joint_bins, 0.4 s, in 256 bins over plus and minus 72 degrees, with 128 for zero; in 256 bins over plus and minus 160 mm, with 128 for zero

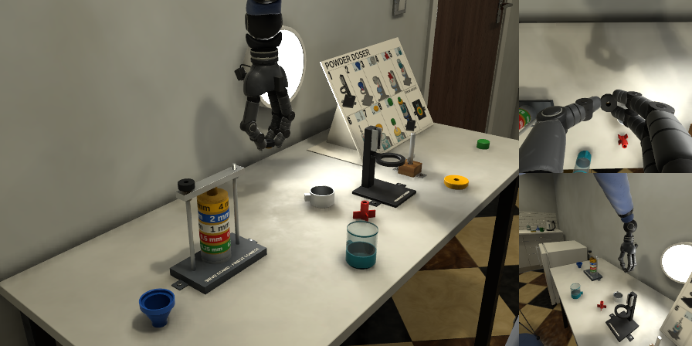R joints 117 27 -127 86 -68 25 -127, 881 -226 156, 0 -1 -100, 5 -100 1, 17, tips 0 -18 175, 15 21 178, -15 21 177. Torso joints 619. Base. Camera -2 564 604, 69 -60 -41, -66 -75 -2

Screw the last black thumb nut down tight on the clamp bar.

137 124 130 142 131 130 106 3 128 129 127 128 127 127 128 127 127 129 128 128 128
